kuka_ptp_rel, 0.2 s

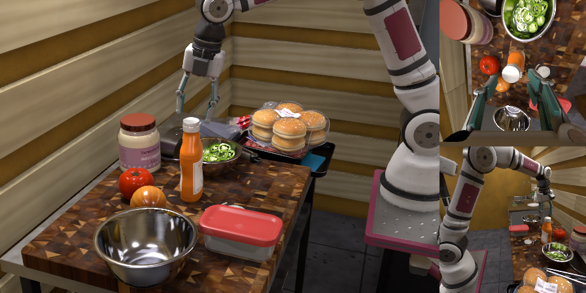R joints -5 22 26 87 -14 64 -67, 798 209 271, 17 3 -98, -97 -18 -17, 58. Torso joints 404. Camera 391 1213 691, 29 -85 -43, -94 -33 2

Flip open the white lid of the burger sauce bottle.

PTP_REL {A1 -0.15, A2 0.76, A3 -0.23, A4 0.83, A5 -0.42, A6 -1.51, A7 0.32}
